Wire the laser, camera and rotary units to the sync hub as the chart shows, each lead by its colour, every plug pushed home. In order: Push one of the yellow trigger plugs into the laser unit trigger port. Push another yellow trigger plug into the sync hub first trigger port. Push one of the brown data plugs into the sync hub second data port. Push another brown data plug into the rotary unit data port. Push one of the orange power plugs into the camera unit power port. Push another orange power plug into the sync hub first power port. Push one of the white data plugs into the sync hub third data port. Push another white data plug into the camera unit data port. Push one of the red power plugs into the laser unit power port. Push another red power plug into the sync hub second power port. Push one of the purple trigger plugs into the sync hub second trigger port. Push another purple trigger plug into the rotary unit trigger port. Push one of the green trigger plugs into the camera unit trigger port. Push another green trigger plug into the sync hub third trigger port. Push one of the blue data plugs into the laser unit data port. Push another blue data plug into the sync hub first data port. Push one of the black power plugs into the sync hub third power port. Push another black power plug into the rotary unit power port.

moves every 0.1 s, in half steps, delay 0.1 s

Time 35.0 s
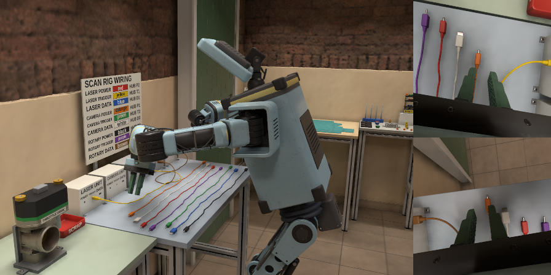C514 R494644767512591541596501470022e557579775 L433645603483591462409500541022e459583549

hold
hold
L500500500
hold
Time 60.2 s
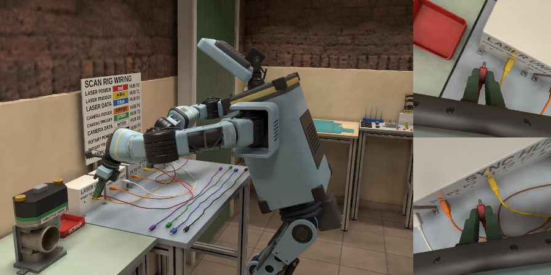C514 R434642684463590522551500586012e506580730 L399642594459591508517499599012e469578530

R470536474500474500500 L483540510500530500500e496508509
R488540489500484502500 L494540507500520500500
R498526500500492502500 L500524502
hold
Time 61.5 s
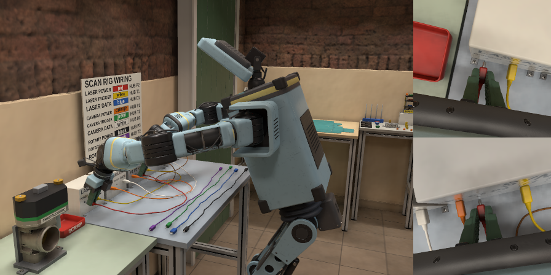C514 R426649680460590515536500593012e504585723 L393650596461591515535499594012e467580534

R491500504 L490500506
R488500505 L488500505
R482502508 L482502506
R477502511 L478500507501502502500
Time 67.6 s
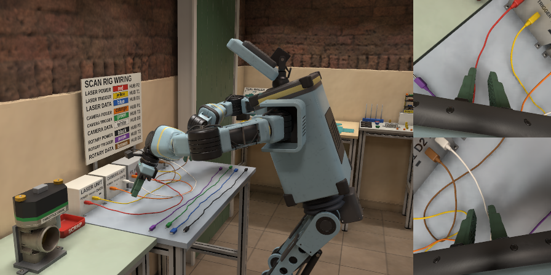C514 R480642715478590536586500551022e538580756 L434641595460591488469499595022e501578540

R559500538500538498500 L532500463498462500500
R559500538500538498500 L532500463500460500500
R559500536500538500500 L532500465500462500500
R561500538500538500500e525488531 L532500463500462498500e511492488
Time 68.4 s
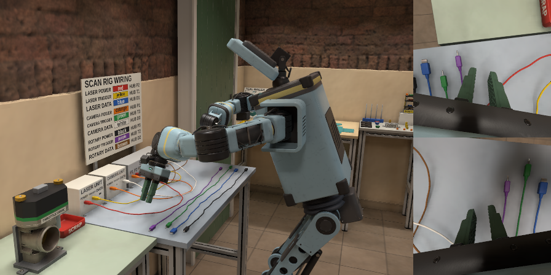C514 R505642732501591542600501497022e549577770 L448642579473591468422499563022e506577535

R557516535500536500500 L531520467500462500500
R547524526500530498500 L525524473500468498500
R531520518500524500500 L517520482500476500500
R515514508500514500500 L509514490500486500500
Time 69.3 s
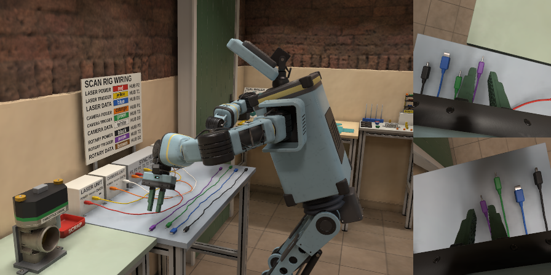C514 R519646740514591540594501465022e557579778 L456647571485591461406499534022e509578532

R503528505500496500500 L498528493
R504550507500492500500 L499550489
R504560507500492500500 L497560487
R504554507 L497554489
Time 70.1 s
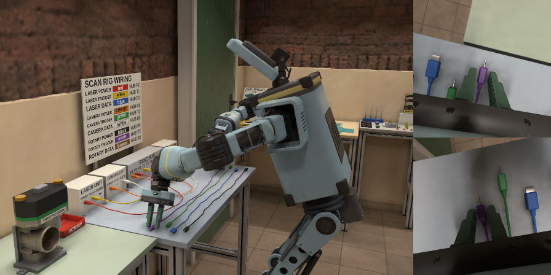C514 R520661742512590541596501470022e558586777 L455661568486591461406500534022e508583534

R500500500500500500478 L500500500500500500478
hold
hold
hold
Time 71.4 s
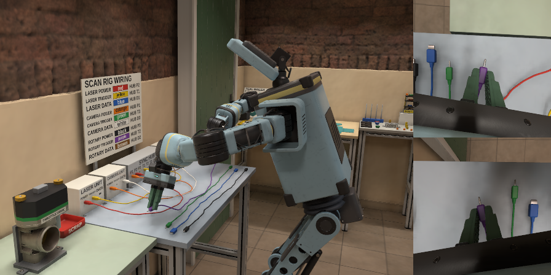C514 R513646745502590543600501493012e559578779 L453647583476591466417499555012e505579536

R453474521500468500500 L487472608500532500500
R453488523500468500500 L484486612500532500500
R451496523500468500500 L484494613500534500500
R451500521500470500500e500490500 L486500612500534500500e457500574
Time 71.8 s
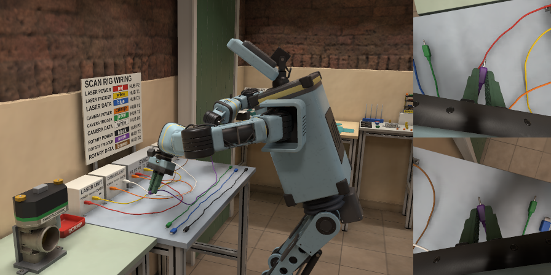C514 R503641749493590542599500517012e560574780 L450641606469591472433500574012e495578548

R452500519500470502500e500490500 L488500612500532500500e460498577
R451500521500468502500 L488500614502534500500e465500580
R453500521500468500500 L486500614502534500500
R453498521500468500500 L486500612500534500500
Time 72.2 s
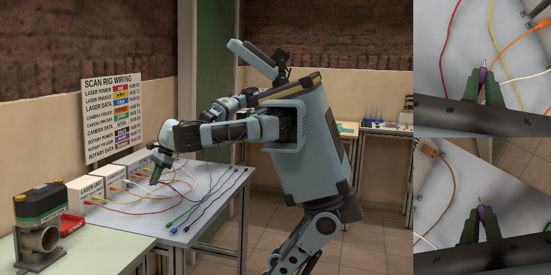C514 R493641754483590539592500539012e560572780 L447641631463591481454499589012e486579565

R454500519500468502500 L488500614500534500500
R454500519500468502500 L488500614502532500500
R454500519500470500500 L488500612502532500500
R452500519500470500500 L488500612500534500500
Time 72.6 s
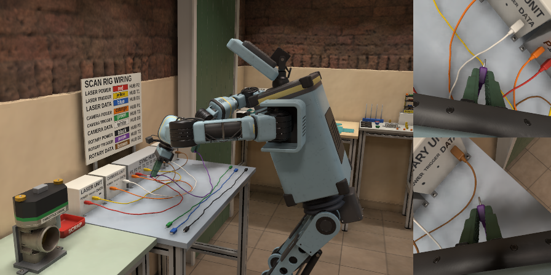C514 R483641758474590534580500560012e560572780 L444642655460591491476499597012e482579583

R452500519500468502500 L488500612500534500500
R454500519500468502500 L490500613502532500500
R456500520500468500500 L489500615501534502500
R454500519500468500500 L488500614501534502500
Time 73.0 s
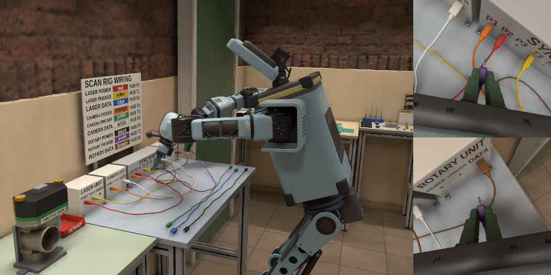C514 R472641762467590527564500577012e559573779 L442642680459591501501499600012e481580602

R454502517502468500500 L488502611502534500500
R462514513500470500500 L491516593502532500500
R470526511500470502500 L492530572500532500500
R484536506500478502500 L495540542500524500500
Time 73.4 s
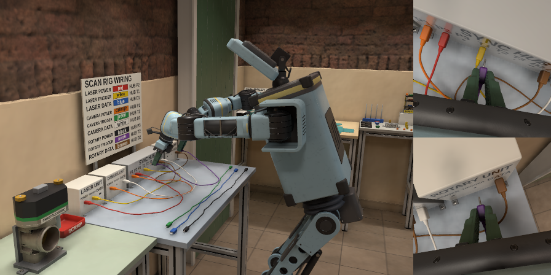C514 R463643765462591519545500589012e556575777 L440644701460591511525499597012e486582621

R494536500500486500500 L498540516501516502500
R498524500 L498526501
L499510498500502500500
R502500500
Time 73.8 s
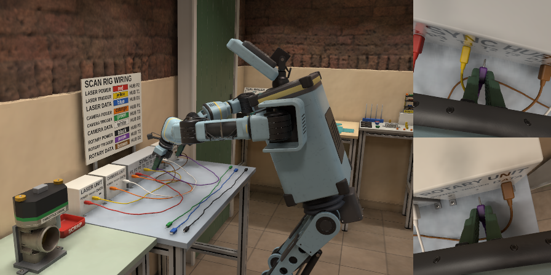C514 R462649766460591515536500593012e556579776 L439651705461591516535499594012e488587626

R502502500500500500500
hold
L500500500
R496498501 L497500503
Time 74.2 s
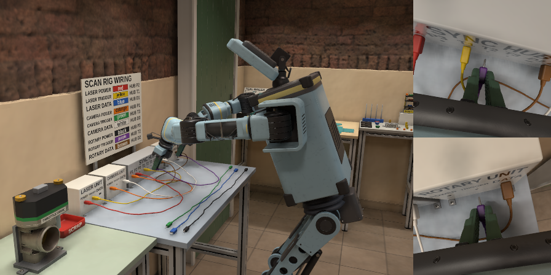C514 R462650766460590515536500593012e556579776 L439651705461591515535499594012e488587626

R491498502 L492498506
R489500503 L490498506
R489500503 L489500503
R491500504 L491500504
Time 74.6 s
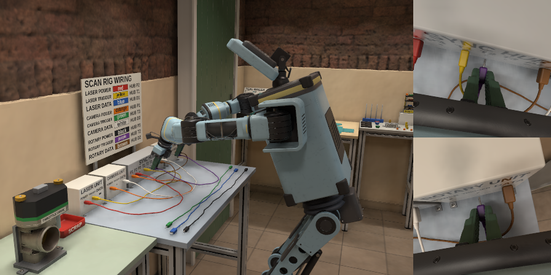C514 R460650766460591515536500593012e555579775 L438650706461591515535499594012e489587628

R491500504 L491500504
R491500504 L491500504
R488498505 L489500503
R482498508 L482500508
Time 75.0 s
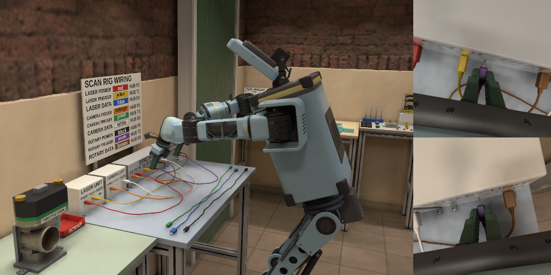C514 R458649767460591515536500593012e553580774 L436650707461591515535499594012e490587630

R475500510 L475500510
R473500510 L473500510
R472500512 L472500512
R475500510 L475500510
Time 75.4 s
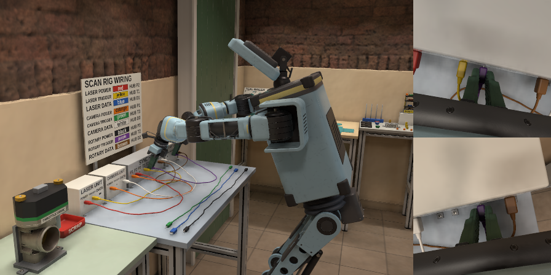C514 R456649768462591515536500593012e550581771 L433650708463592515535499594012e492588635

hold
hold
R493500502 L493500504
R502500499 L502500499
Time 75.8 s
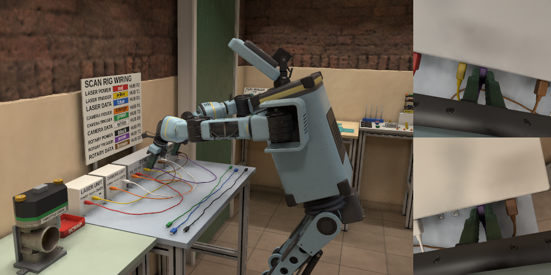C514 R456649768462591515536500593012e550581770 L433650708463592514535500594012e493588636

R505500497 L504500499
L504500499
hold
R502500499500498500500
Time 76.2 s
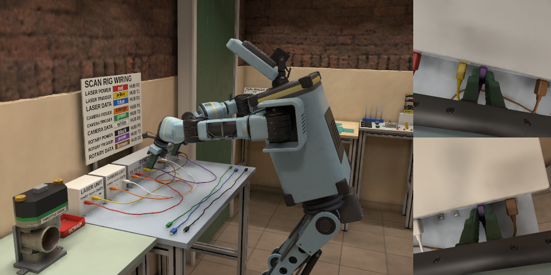C514 R456649768460590516536500593012e551580773 L433651708461591516535499594012e491587632

hold
hold
R504500499500500500510 L504500499500500498510
hold
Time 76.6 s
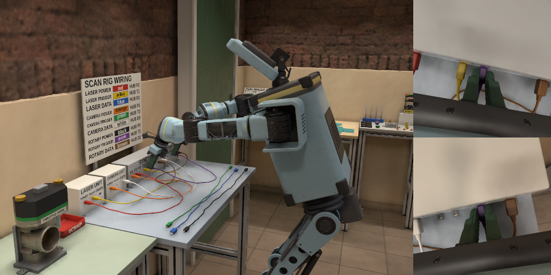C514 R456649768460590515536500593012e552580773 L433651708461591516535499594012e491587632

hold
R505500497
hold
hold
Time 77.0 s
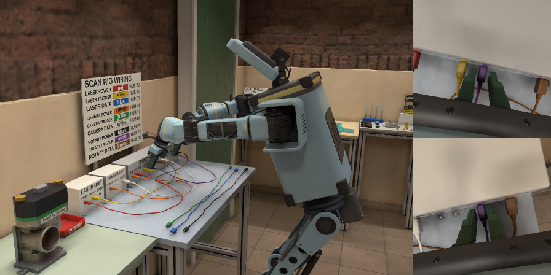C514 R456650768460590515536500593022e552581773 L434651708462591516535499594022e491587632

R500496500 L500496498
R502484500500506500500 L500484494500494500500
R506468500500514500500 L502468486500488500500
R521462497500522500500e510468511 L509458463500478500500
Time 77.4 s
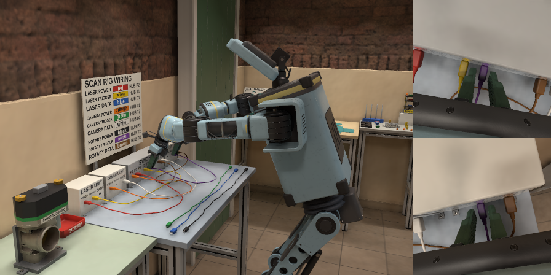C514 R457647768460590517539500592022e552580773 L434648707461591515532499595022e490586631

R537468491498530500500e513466514 L516460436500470500500
R550482488500534500500 L521476410500464500500
R558494484500534500500 L526492397500464500500
R562502485500536498500 L528504391498464500500
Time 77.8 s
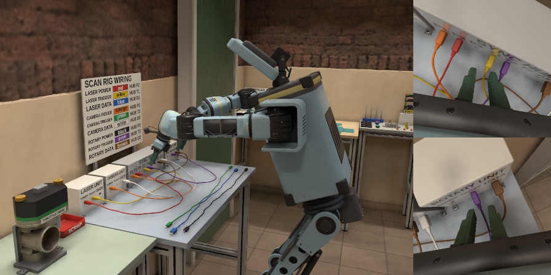C514 R465642766464590525558500582022e555573776 L438641692459591506511498599022e485581619

R560498484500536500500 L528502391498464500500
R562500483500534500500 L530502390499464498500
R562502483499534498500 L530502390500464498500
R562500485499536498500 L530502390500464500500
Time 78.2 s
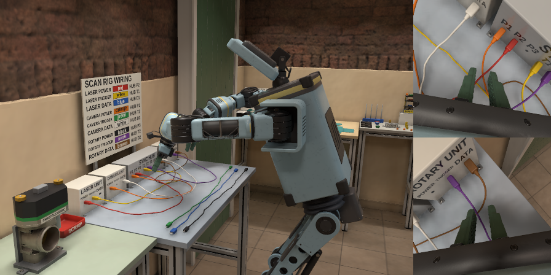C514 R479642762472590533577501564022e559572779 L444641669459591495485499599022e481580599

R562500483500534500500 L530502390498464500500
R562500483500534500500 L530502390499464498500
R562500483500534498500 L530502390499464498500
R563500481500536498500 L532502390499464498500
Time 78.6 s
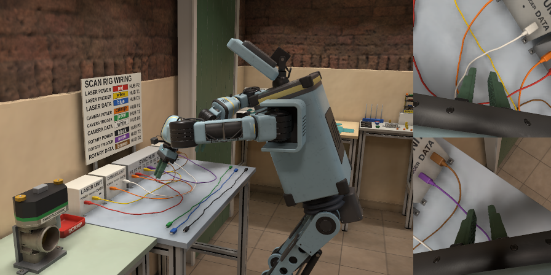C514 R492642759481590539591501542022e562572782 L450641646461591484459499591022e482579581

R565500481500536500500 L532502390499464498500
R564500483500534500500e511498507 L532502390500464500500
R562500483499534498500e509498506 L532502390500464500500
R563500481499534498500e505500503 L531500392498464500500
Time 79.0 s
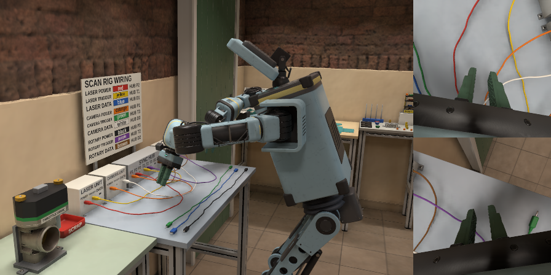C514 R506642755491590542598501518022e565572783 L457641622467591475437499577022e487579563

R563500481500536500500 L531500392499464498500
R562500483500536500500 L531500394498464500500
R565502481500534498500 L531504392498464500500e551490428
R563508479500534498500 L531512394500466500500
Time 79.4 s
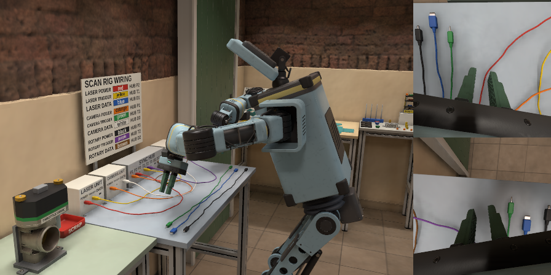C514 R519642751503591542600501491022e567573784 L463642599475591466418499558022e497579546

R559516480500534500500 L529520400500466500500
R547522485500530500500 L525524420500470498500
R534522490500522500500 L518522445499478498500
R517514496500512498500 L509512471498488500500
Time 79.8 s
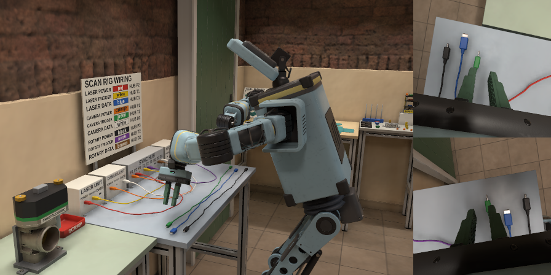C514 R531645748512591541595501469022e569576785 L469646580484591462407500538022e508578533

hold
hold
L500500502500500500500
R500502500 L500504500
R500512500 L499514498500502500500
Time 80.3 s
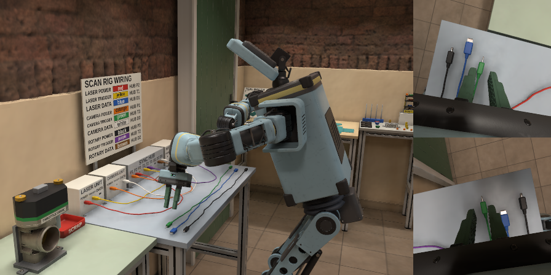C514 R532646747514590540594501466022e569577785 L470647578485591461406500534022e510579531

R501528502 L500528494500504500500
R502548507 L498548491500504500500
R504560507 L497562489500504500500
R505554505 L496554491500504500500
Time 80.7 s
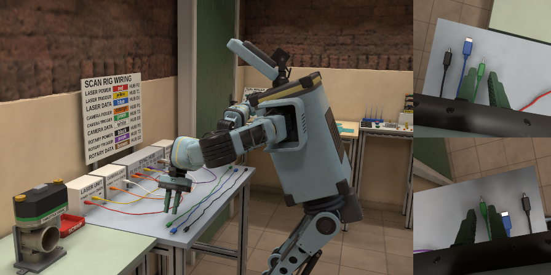C514 R532652748514590540594501466022e569580785 L470653577485591461407500536022e510580532

R501538502 L498538493
R501518502 L499518496
hold
R500500500 L500500500
